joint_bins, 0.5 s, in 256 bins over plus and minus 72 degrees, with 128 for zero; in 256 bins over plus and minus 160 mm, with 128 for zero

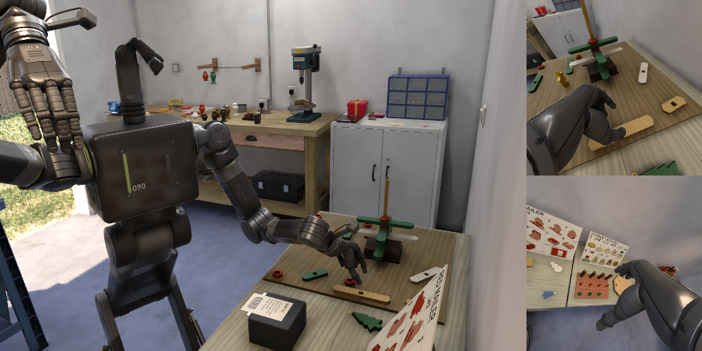R joints 123 45 -66 86 -95 111 -141, 440 -263 602, 0 0 -100, 100 0 0, 96, tips 15 -12 123, 21 106 124, 4 106 125, -13 107 122, -28 104 102. L joints 15 17 -4 98 -29 -105 116, 449 436 70, 43 21 -88, 43 -90 -1, 27, tips 15 -17 124, 15 -76 126, 6 -44 74, -10 -40 66, -22 -39 60. Torso joints 355. Base. Camera 1117 -381 739, -77 55 -33, 60 80 -4

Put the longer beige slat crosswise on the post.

128 128 128 128 128 128 128 255 128 128 128 128 128 128 128 128 128 128 128 128 128 128 128 129 124 125 122 124 132 135 71 128 128 128 128 128 128 128 128 128 128 128 128 128 128 128 128 128 128 128
